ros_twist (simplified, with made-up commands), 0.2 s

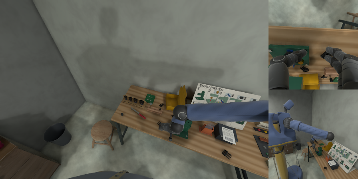R 554 -187 43, 34 -3 -94, 17 99 2, 61, tips 0 -33 175, 15 50 178, -15 50 178. Base. Camera 139 12 882, 69 15 -70, 20 -98 0

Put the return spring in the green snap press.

twist: {linear: {x: -0.010, y: -0.001, z: 0.004}, angular: {x: 0.00, y: 0.00, z: 0.00}}
gripper: {position: 0.079}
thumb: {thumb_x: 0.000, thumb_y: -0.035, thumb_z: 0.006}
index: {index_x: 0.000, index_y: 0.000, index_z: 0.000}
middle: {middle_x: 0.000, middle_y: 0.000, middle_z: 0.000}
cmd_vel: {linear: {x: 0.000, y: 0.000}, angular: {z: -0.01}}
